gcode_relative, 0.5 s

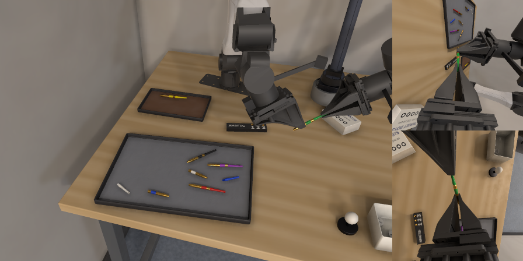R 324 -34 922, 0 54 -84, 83 46 30, 6. L 293 13 942, 34 -80 -49, -7 -54 84, 3. Camera 958 11 1398, -69 -33 -64, -43 90 0

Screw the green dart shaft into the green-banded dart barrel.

T1 G91 G1 X0.0 Y0.0 Z0.0 A0.0 B0.0 C0.0 S0.9
T2 G91 G1 X0.6 Y2.7 Z-4.0 A-6.7 B13.3 C7.1 S15.4
